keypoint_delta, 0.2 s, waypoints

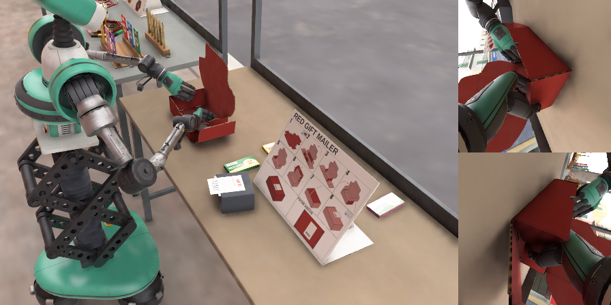R -67 1079 1571, 78 53 34, -45 10 89, 0, tips 18 40 124, 21 54 126, 3 49 125, -12 46 121, -27 47 108. L -175 1045 1760, 68 62 39, -43 -9 90, 13, tips 12 -31 124, 21 -60 125, 4 -59 124, -13 -57 121, -28 -60 109. Base. Camera 1111, 0 61 79, 100 0 0

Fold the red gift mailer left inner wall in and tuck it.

R502515498502494502502494502t503534482i498480490m501492495r501497499l500500500 L493468497493497517508500484t503509500i500488500m500491501r500489500l500491500 B500500500
